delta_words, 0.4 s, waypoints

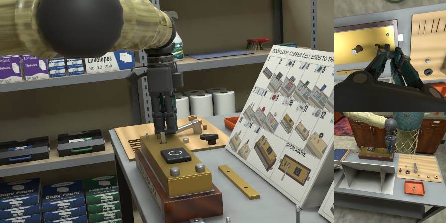R -27 278 1128, 0 100 0, 19 0 98, 14. Camera 381, -2 21 98, 100 8 0

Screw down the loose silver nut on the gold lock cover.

R up 1 away 1 cw 47 close 13
